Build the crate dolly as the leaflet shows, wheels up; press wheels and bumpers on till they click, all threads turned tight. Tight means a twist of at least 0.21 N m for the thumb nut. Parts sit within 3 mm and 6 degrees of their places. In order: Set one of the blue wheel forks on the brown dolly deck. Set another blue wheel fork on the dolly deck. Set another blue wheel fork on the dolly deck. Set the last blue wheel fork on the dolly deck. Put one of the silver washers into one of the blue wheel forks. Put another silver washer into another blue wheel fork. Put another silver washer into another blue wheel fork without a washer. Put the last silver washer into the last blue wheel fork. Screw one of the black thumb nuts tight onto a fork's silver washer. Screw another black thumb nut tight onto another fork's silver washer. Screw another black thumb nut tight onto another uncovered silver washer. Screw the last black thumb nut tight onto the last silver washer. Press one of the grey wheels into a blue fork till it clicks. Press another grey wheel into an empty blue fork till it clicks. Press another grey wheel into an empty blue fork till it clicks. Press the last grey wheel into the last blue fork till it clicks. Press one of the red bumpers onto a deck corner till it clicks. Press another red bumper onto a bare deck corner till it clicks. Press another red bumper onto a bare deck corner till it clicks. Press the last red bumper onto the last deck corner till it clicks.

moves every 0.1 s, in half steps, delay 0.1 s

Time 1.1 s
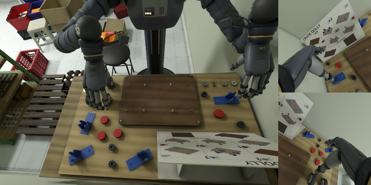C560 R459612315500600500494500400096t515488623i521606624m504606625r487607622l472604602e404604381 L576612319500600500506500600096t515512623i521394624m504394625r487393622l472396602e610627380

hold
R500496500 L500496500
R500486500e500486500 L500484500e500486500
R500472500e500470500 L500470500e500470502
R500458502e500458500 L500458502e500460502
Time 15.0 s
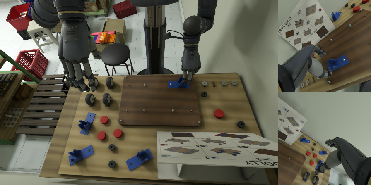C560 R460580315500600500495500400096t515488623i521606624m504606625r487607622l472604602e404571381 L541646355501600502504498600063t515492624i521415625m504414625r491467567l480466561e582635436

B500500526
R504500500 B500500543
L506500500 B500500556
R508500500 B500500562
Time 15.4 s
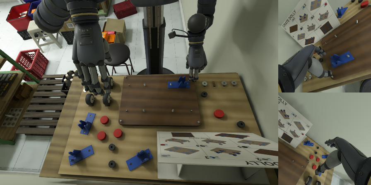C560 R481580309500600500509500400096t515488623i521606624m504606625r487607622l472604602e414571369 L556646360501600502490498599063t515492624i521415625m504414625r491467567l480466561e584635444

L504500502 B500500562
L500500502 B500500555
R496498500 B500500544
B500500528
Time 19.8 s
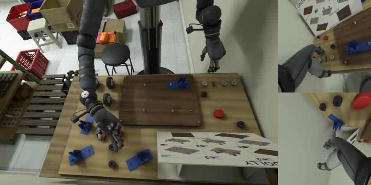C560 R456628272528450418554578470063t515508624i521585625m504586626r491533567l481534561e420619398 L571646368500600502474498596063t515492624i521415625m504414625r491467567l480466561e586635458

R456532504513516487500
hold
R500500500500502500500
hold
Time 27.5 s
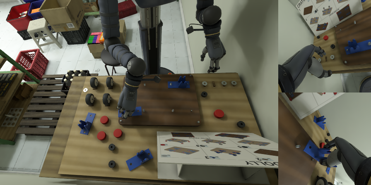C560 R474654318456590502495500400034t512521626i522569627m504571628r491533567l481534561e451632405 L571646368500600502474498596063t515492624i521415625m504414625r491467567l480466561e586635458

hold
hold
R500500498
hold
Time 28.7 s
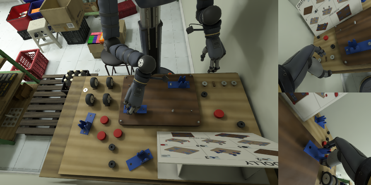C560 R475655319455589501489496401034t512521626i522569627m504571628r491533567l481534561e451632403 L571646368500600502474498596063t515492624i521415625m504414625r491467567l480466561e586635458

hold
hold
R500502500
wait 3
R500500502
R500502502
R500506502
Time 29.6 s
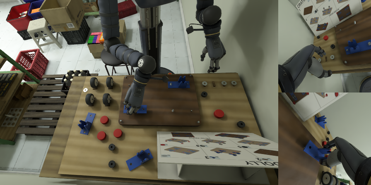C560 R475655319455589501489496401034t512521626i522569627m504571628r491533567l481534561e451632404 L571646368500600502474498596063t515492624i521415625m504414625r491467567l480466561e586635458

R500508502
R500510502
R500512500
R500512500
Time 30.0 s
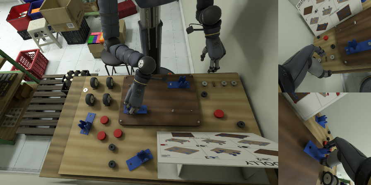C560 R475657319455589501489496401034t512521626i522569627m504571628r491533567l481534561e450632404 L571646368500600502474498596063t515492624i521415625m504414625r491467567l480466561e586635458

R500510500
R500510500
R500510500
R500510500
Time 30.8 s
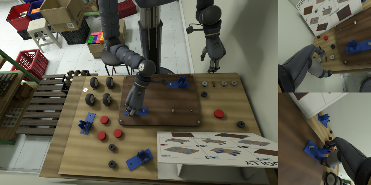C560 R475661319455589501489495401034t511522626i522570627m504571628r491533567l481534561e450633405 L571646368500600502474498596063t515492624i521415625m504414625r491467567l480466561e586635458

Rt503505499i499483496m500487496
Rt504481498i500517500m500516500
Rt509475497i500521500m500518500
Rt510477497i500523500m501520501
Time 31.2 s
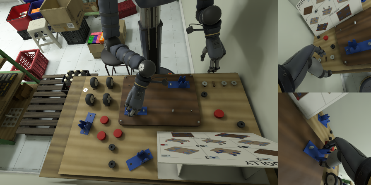C560 R475662319455589501489496401068t518502624i522586627m503585628r491533567l481534561e450633405 L571646368500600502474498596063t515492624i521415625m504414625r491467567l480466561e586635458

Rt501492499i500509499m501508499
Rt496503500i500498499m500499498
Rt495509501i500496499
R500500500t497508501i499496499m500497498
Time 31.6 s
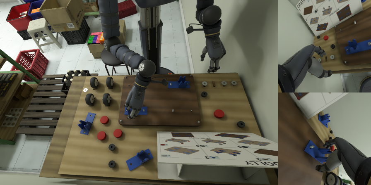C560 R475662319455589501489496401070t516502624i522587626m504587627r491533567l481534561e450633405 L571646368500600502474498596063t515492624i521415625m504414625r491467567l480466561e586635458

hold
Rt500503500
Rt500502500
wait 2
R500470500
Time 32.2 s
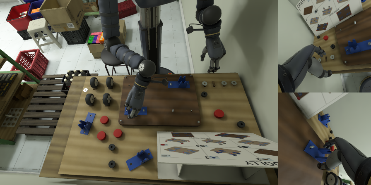C560 R475662319455589501489496401063t515508625i521585626m504586625r491533567l481534561e450633405 L571646368500600502474498596063t515492624i521415625m504414625r491467567l480466561e586635458

R500438500
R500416500
R500412494502500498500e504488464
R506436462504490492500e502482452
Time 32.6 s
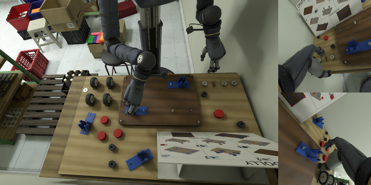C560 R475645319456590501489496401063t515508625i521585626m504586625r491533567l481534561e451631400 L571646368500600502474498596063t515492624i521415625m504414625r491467567l480466561e586635458

R513470427505478484500
R514490411505474478500
R514498407505472478500
R514504407505472478500
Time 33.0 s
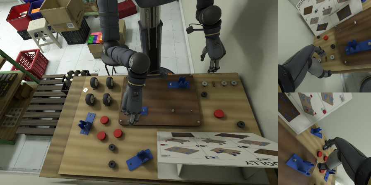C560 R480641298470596498510501400063t515508625i521585626m504586625r491533567l481534561e452626388 L571646368500600502474498596063t515492624i521415625m504414625r491467567l480466561e586635458

R514506409505472476500
R514510409505472476500
R514516407503472476500
R514526407503472478500
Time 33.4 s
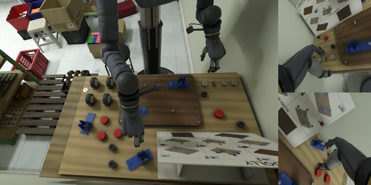C560 R483644281486599498528502404063t515508625i521585626m504586625r491533567l481534561e454617375 L571646368500600502474498596063t515492624i521415625m504414625r491467567l480466561e586635458

R514534413503474478500
R511542433503480482500
R508546456501488488500
R503532480500494494500
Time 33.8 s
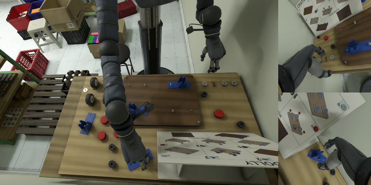C560 R486653265499600501543501410063t515508625i521585626m504586625r491533567l481534561e458606364 L571646368500600502474498596063t515492624i521415625m504414625r491467567l480466561e586635458

hold
hold
hold
R500520498
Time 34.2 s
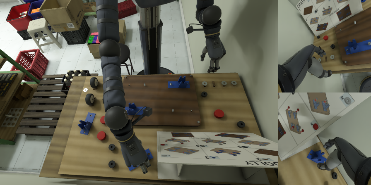C560 R486654265500600500544500410063t515508625i521585626m504586625r491533567l481534561e458606364 L571646368500600502474498596063t515492624i521415625m504414625r491467567l480466561e586635458

R502540498500498500500
R502546498
R500540500
R500530500
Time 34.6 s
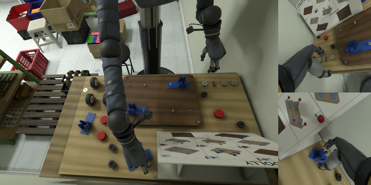C560 R486663265500600500545500410063t515508625i521585626m504586625r491533567l481534561e460605363 L571646368500600502474498596063t515492624i521415625m504414625r491467567l480466561e586635458

R500522502
R500512500
R500508500
hold
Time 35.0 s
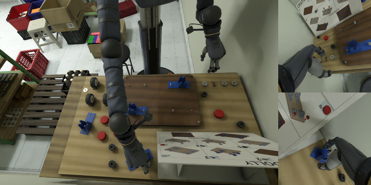C560 R486666265500600500544500410063t515508625i521585626m504586625r491533567l481534561e461605363 L571646368500600502474498596063t515492624i521415625m504414625r491467567l480466561e586635458

hold
hold
Rt500515500i500486500m500486500
Rt500523500i501482500m500484501
Ri500483500m500484500
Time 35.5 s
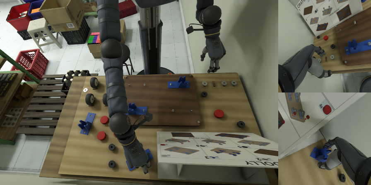C560 R486666265500600500544500410039t515520625i521574626m504575626r491533567l481534561e461605363 L571646368500600502474498596063t515492624i521415625m504414625r491467567l480466561e586635458

Rt500512499i500489499m500489499
R500502502t501518497i499482497m500483497
Rt502527493i499482496m500483496
Rt502533491
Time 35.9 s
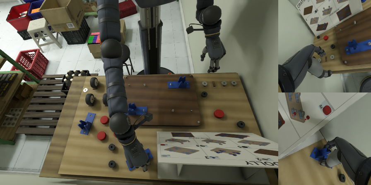C560 R486665265500600500544500410034t514520626i521569627m503569628r491533567l481534561e461605363 L571646368500600502474498596063t515492624i521415625m504414625r491467567l480466561e586635458

Rt502538489i500484496
Rt503541487
Rt503545485
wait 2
R500474500
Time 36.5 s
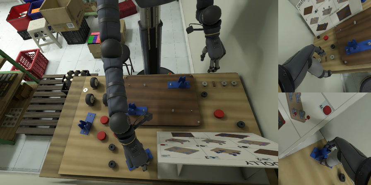C560 R486665265500600500544500410034t514522626i522571627m503571628r491533567l481534561e461605363 L571646368500600502474498596063t515492624i521415625m504414625r491467567l480466561e586635458

R500440504500502500500
R501414516500504500500
R499406534500506500500
R504408552500512500500
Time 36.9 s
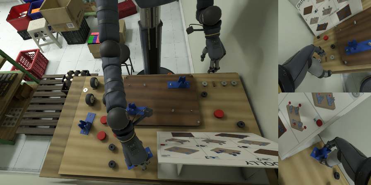C560 R486652268499600500543500410034t514524626i522573627m503573629r491533567l481534561e456610367 L571646368500600503474498596063t515492624i521415625m504414625r491467567l480466561e586635458

R511418568500516500500
R521434579500518500500
R534448587502520500500
R550464586502522500500
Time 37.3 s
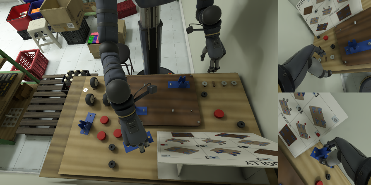C560 R491634286500600499529499404033t514524626i522573627m503573629r491533567l481534561e455618376 L571646368500600503474498596063t515492624i521415625m504414625r491467567l480466561e586635458

R566476581502522500500e515524529
R579490575502522500500e509512516
R587504566502520500500e506502504
R593514556502518500500e510494492
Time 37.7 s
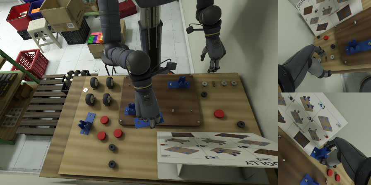C560 R505631301500600499515499401033t514524626i522573627m503573629r491533567l481534561e457621380 L571646368500600502474498596063t515492624i521415625m504414625r491467567l480466561e586635458

R594522548500518500500e515488481
R594532542500516500500e523484477
R592542534502514500500e537488484
R585554526502512500500e554500502
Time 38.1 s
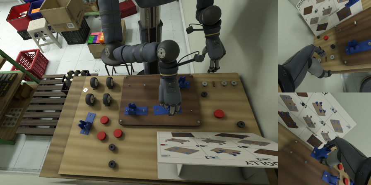C560 R525637311499600499502499400033t514524626i522573627m503573629r491533567l481534561e463619377 L571646368500600502474498596063t515492624i521415625m504414625r491467567l480466561e586635458

R575564523500510498500e557510516
R553568516500508498500
R528562509
R510538504
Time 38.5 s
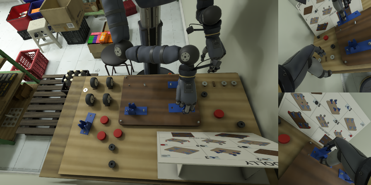C560 R539651315499600500495500400033t514524626i522573627m503573629r491533567l481534561e472621380 L571646368500600502474498596063t515492624i521415625m504414625r491467567l480466561e586635458

hold
hold
hold
R500500502
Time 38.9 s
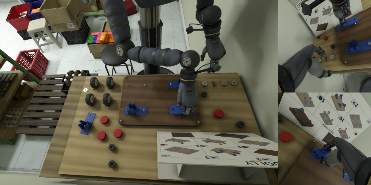C560 R540654315500600500495500400033t514524626i522573627m503573629r491533567l481534561e472621381 L571646368500600502474498596063t515492624i521415625m504414625r491467567l480466561e586635458

R500502504498500502500
R500504506496502504500
R502506504498502504500
R500508502
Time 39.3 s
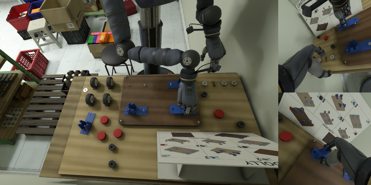C560 R540655316497600498494498400033t514524626i522573627m503573629r491533567l481534561e473621381 L571646368500600502474498596063t515492624i521415625m504414625r491467567l480466561e586635458

R500510500
R500512500
R500512500
R500510500
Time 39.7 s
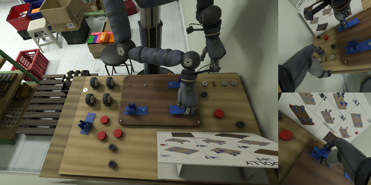C560 R540658316497600499494498400034t514524626i522573627m503573629r491533567l481534561e473622382 L571646368500600502474498596063t515492624i521415625m504414625r491467567l480466561e586635458

R500510500
R500510502
R500510502
R500508500
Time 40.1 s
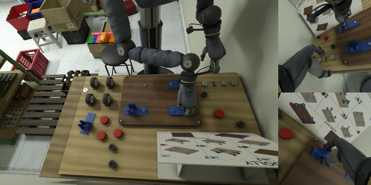C560 R540660316497600499494498400034t514524626i522573627m503573629r491533567l481534561e473622383 L571646368500600502474498596063t515492624i521415625m504414625r491467567l480466561e586635458

R500504500
hold
hold
Rt501485499i500512500m500512500
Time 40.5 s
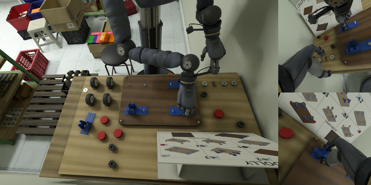C560 R540661316497600499494498400034t514524626i522573627m503573629r491533567l481534561e473622383 L571646368500600502474498596063t515492624i521415625m504414625r491467567l480466561e586635458

Rt503472497i500520499m500519500
Rt506469496i500523498m500520499
Rt502483498i500509499m500509499
Rt498499499i500496499m501497498
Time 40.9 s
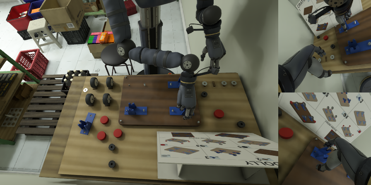C560 R540661316497600499494498400081t518497623i522593626m503592628r491533567l481534561e473622383 L571646368500600502474498596063t515492624i521415625m504414625r491467567l480466561e586635458

Rt496508501i500492500m501494498
Rt498509501m501495498
Rt499507501i499498500
Ri499499499
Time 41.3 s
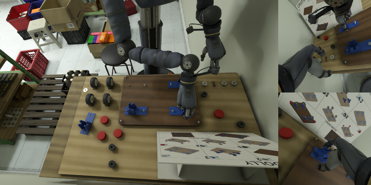C560 R540661316497600499494498400065t515506624i521586626m504586626r491533567l481534561e473622383 L571646368500600502474498596063t515492624i521415625m504414625r491467567l480466561e586635458

Rt500502500
hold
Rt500501500
R500496500
R498470500
R492444498500496500500
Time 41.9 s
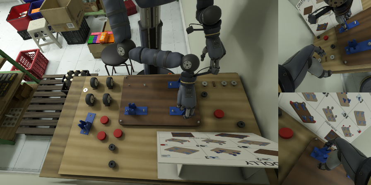C560 R540658316497600499494498400063t515508625i521586625m504586626r491533567l481534561e473622382 L571646368500600502474498596063t515492624i521415625m504414625r491467567l480466561e586635458

R458444496500486500500e449494484
R420458493500474500500
R395474491502468500500
R389484489502466500500
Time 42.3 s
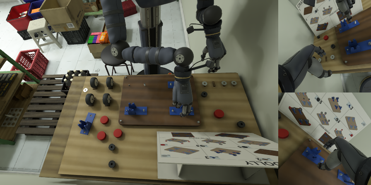C560 R525648315497600498511498401063t515508625i521586625m504586626r491533567l481534561e456621380 L571646368500600502474498596063t515492624i521415625m504414625r491467567l480466561e586635458

R391488489502464500500
R393490491502464500500
R393494491502466500500e381460515
R391496491502466498500
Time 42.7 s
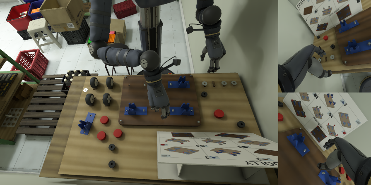C560 R504646313498600498534499406063t515508625i521586625m504586626r491533567l481534561e430615383 L571646368500600502474498596063t515492624i521415625m504414625r491467567l480466561e586635458

R389498489502466498500
R391500489500464500500
R393500491500464500500
R393500491502466500500
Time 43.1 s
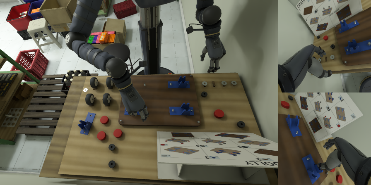C560 R477646310498600498561499421063t515508625i521586625m504586626r491533567l481534561e408603388 L571646368500600502474498596063t515492624i521415625m504414625r491467567l480466561e586635458

R391500489502466500500
R391502489502464498500
R391504491502464498500
R393506491502464500500
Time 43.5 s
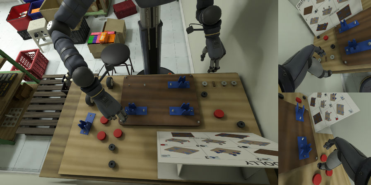C560 R453646307500600499579500439063t515508625i521586625m504586626r491533567l481534561e398592391 L571646368500600502474498596063t515492624i521415625m504414625r491467567l480466561e586635458

R393508491500464500500
R393508489500464500500
R395512489502464500500
R401518490502466500500
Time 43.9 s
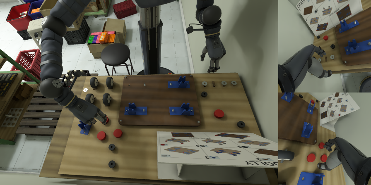C560 R429648305500600500593499463063t515508625i521586625m504586626r491533567l481534561e399590388 L571646368500600502474498596063t515492624i521415625m504414625r491467567l480466561e586635458

R416526492500472502500
R436528495500478502500
R466518497
R490506500500496502500
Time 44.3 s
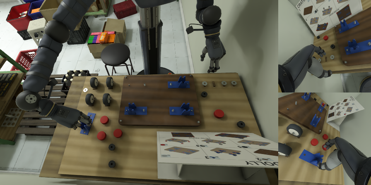C560 R415653303501600500597499477063t515508625i521586625m504586626r491533567l481534561e405590380 L571646368500600502474498596063t515492624i521415625m504414625r491467567l480466561e586635458

hold
hold
R500518500
R500538500
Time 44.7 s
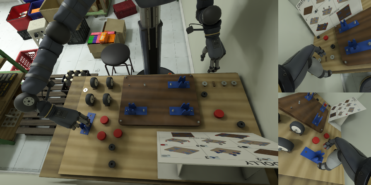C560 R415655304500600500598500478063t515508625i521586625m504586626r491533567l481534561e406591380 L571646368500600502474498596063t515492624i521415625m504414625r491467567l480466561e586635458

R500544500
R500540500
R500530502
R502520502
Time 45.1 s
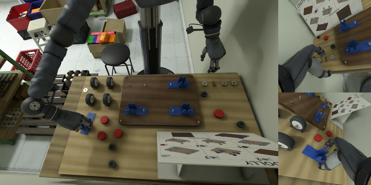C560 R415664304500600500598500478063t515508625i521586625m504586626r491533567l481534561e410594377 L571646368500600502474498596063t515492624i521415625m504414625r491467567l480466561e586635458

R500512500
R500506500
hold
R500500500
